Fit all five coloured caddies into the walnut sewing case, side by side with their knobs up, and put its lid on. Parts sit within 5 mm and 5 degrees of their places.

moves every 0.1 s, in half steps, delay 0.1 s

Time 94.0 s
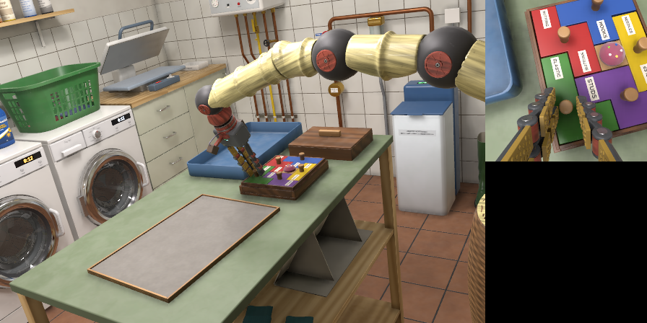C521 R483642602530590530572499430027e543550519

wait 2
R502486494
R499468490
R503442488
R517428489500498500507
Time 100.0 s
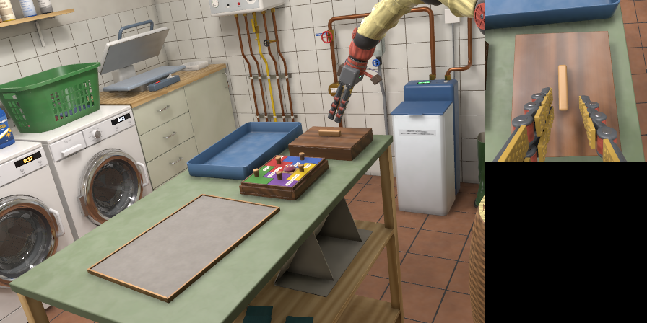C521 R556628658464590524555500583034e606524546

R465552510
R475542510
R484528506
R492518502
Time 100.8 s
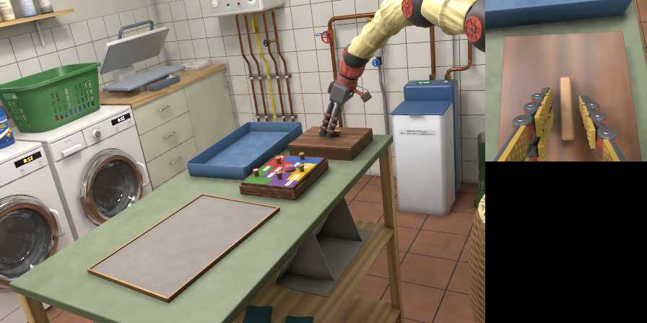C521 R549640662464590524556500583034e601536551

hold
hold
hold
hold
hold
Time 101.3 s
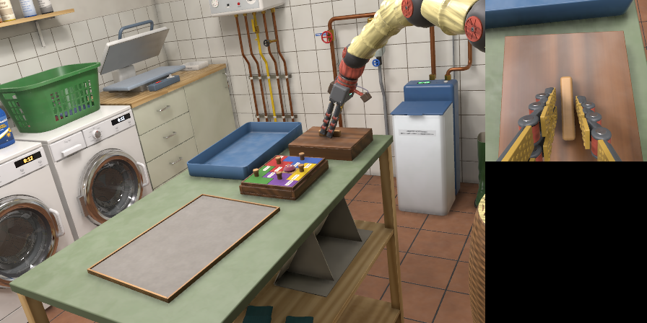C521 R549640661464590524556500583021e601536551

hold
hold
hold
hold
R501476498
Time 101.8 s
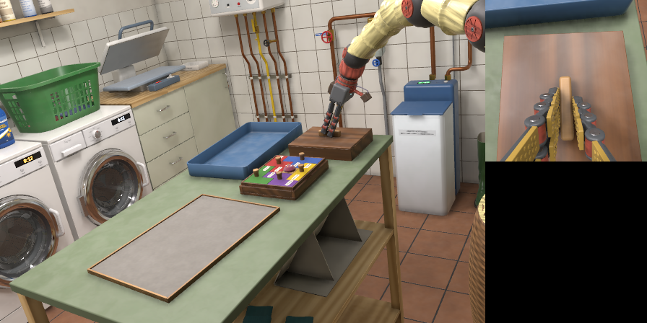C521 R549640661464590524556500583015e601536551

R499452497
R496414495
R493394486
R477398466500504500500
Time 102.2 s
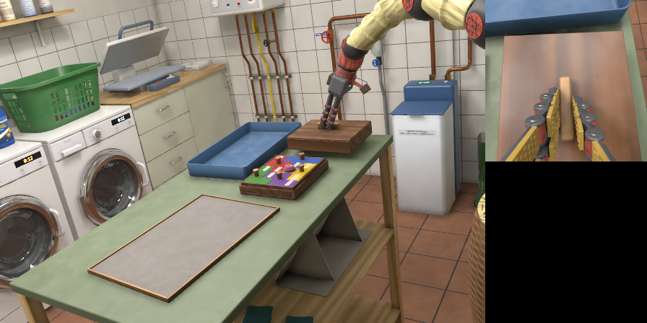C521 R549631661464590525556500583015e602531549

R463420450500508500500
R459450449500520500500
R469472463500532500500
R476486468499538502500
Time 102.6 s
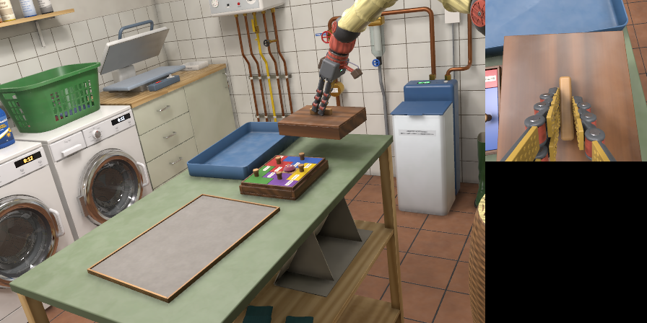C521 R542617653467590528564500577015e599518541

R476486468499540502500
R473486461500540500500
R468486458500540500500
R466490454500538500500
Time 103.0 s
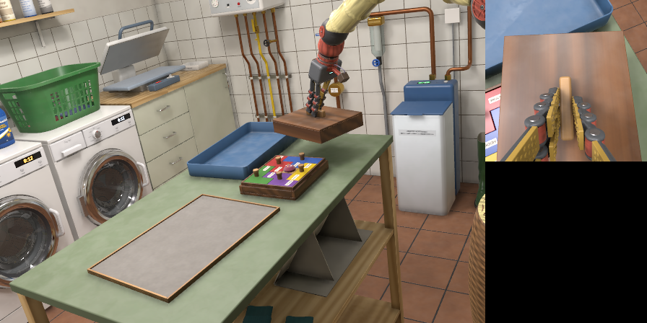C521 R537616647476590536583500556015e595511534

R462490452500538500500
R462494449500540500500
R458494447500540500500
R460494445500540500500
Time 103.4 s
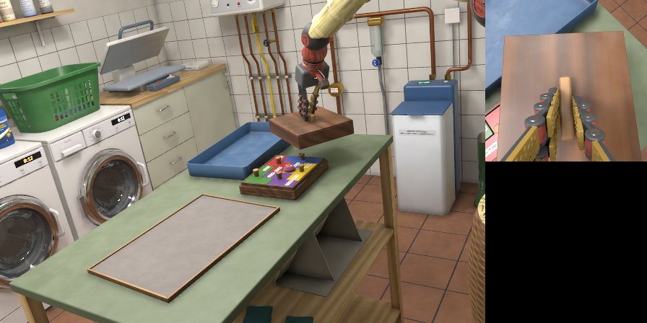C521 R530616638487590542595499531015e588507527

R460494445500540500500
R460496445499540502500
R460496448499540502500
R462494449500540500500
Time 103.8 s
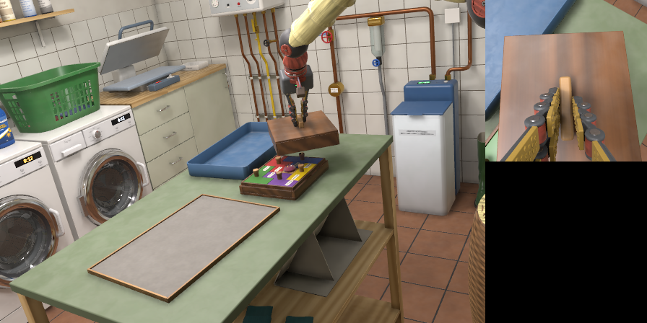C521 R521615628499590544600499504015e581507521

R464496453500540500500
R467498455500540500500
R471500460499540502500
R475500465500540500500
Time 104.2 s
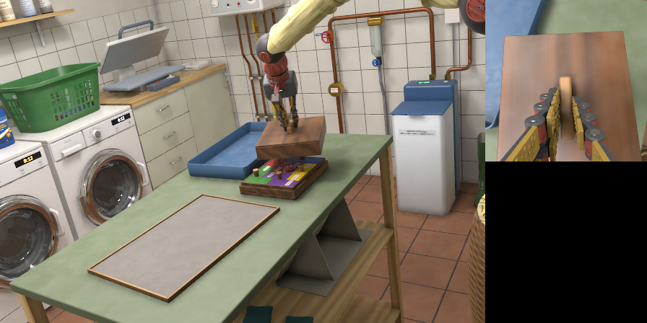C521 R514616619512590542597499475015e572510518

R477500466500540500500
R475502465500536500500
R475506462500530500500
R471524460500518500500
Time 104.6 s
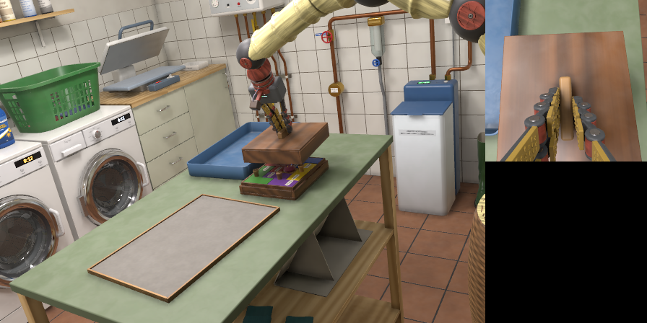C521 R509617612523590537587498450015e565515517

R470538459
R479548470
R492540487
R503522499
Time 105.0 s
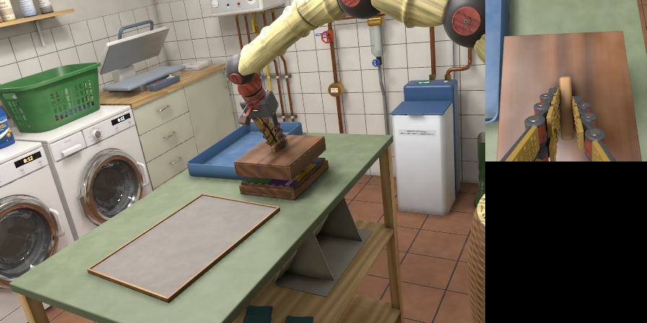C521 R503625605525590536584498446015e560520515

R506506502
hold
hold
hold
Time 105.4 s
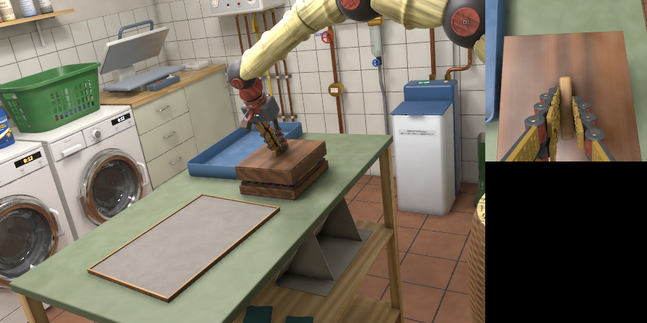C521 R504627605525590536584499446015e559521516

hold
hold
R504496501
R506496502
hold
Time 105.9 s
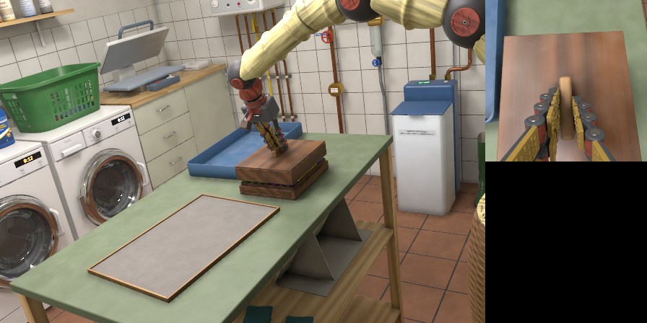C521 R504628605525590536584498446015e559521516

hold
R503494499
hold
R501496498
R501500498
R501506498
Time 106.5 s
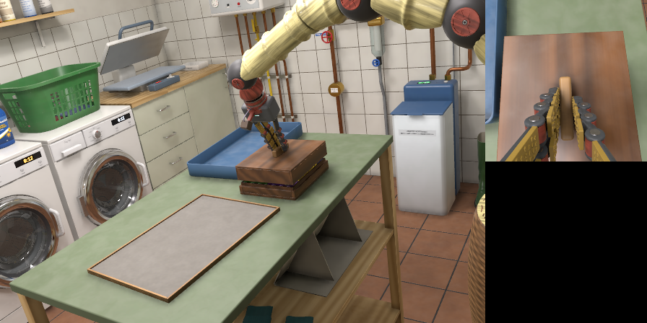C521 R504628606525590536584498446015e559521516

R503510499
R503512499
R503512499
R503510499
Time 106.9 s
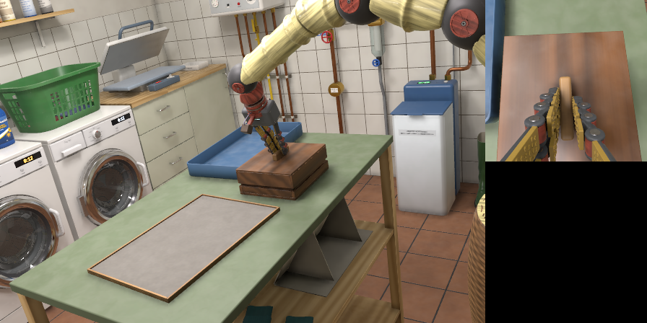C521 R504631606525590536584498446015e559523517

R503510499
R503506499
Re491504511
hold
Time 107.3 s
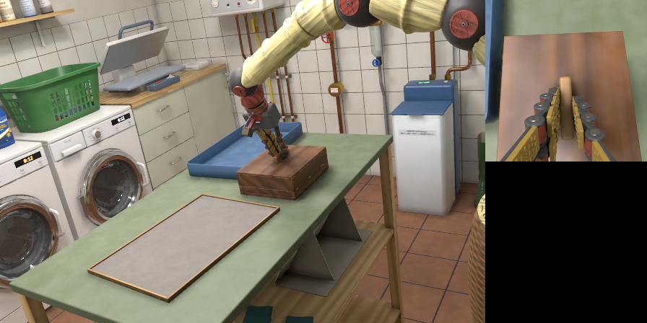C521 R504633606525590536584499446015e558524517

hold
hold
R503504499499500502518
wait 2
R503504499500500500500
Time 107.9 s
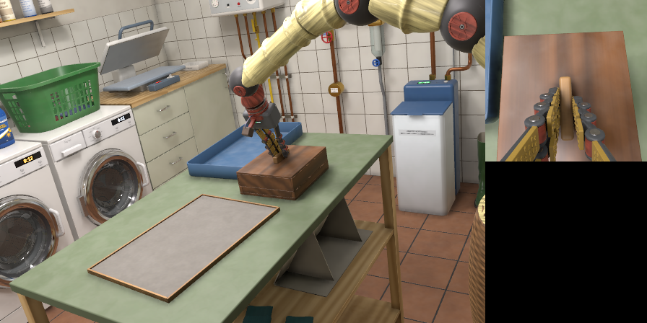C521 R504633606524590536584499446015e558523517

hold
hold
hold
hold
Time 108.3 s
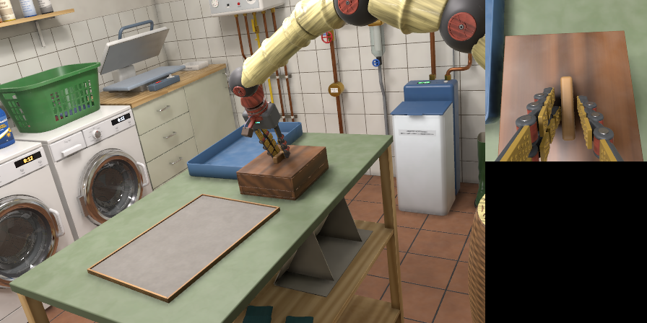C521 R503633606524590536584499446032e558523517

R503494495500500500540
R499480487500500500540
R491458477500500500540
R481436464500500500540
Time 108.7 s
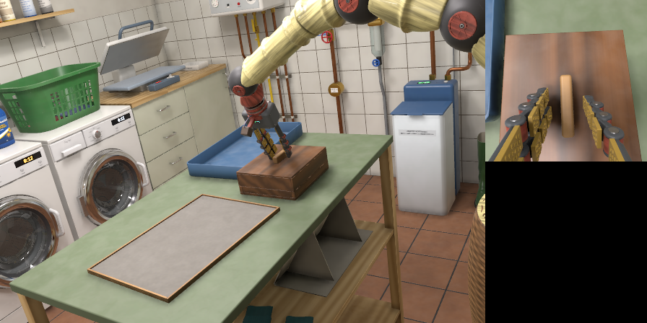C521 R503631605524590537584499446048e558522517

R470430447500500500540
R460434433500500500540
R454448424498500499540
R450456420498502499540
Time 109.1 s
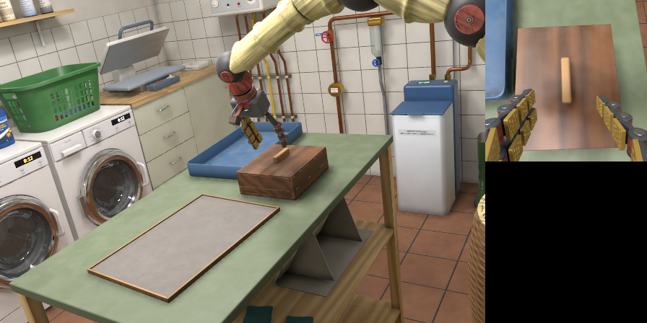C521 R496618594524590537584500446084e558515510

R451464418498502499540
R455466423500500500535
R463472435
R474478452
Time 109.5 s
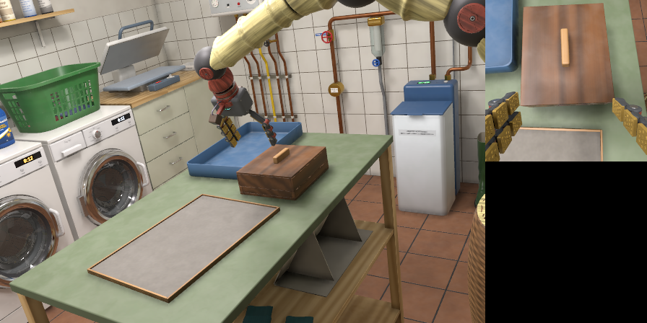C521 R486612578525590537584499446119e554512501

R485488471
R495494490
R501498498
hold
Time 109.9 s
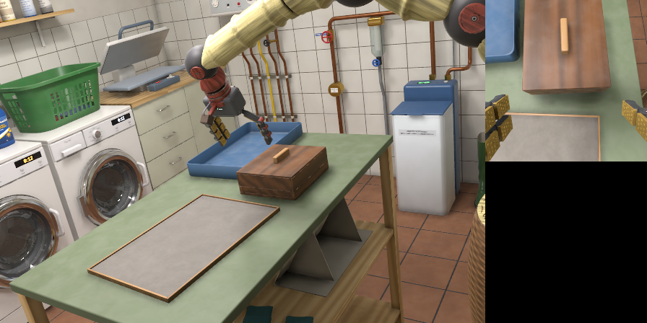C521 R482610573525590537584499446132e552511498

hold
hold
hold
R503496499
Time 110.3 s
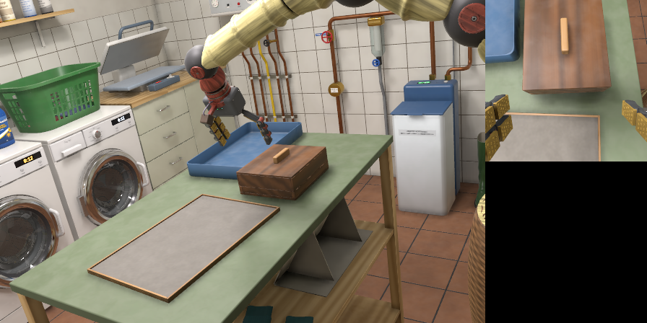C521 R482610573525590537584499446132e552511498

hold
hold
hold
hold
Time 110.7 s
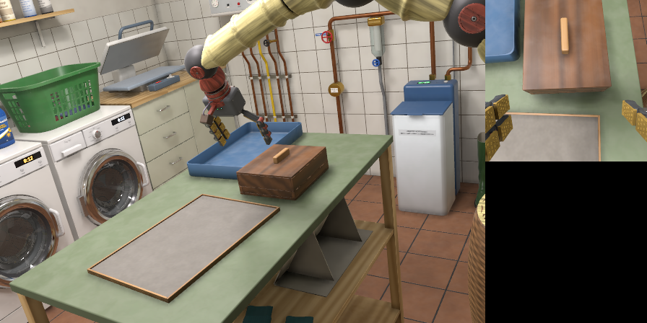C521 R482610573525590537584499446132e552511498

done
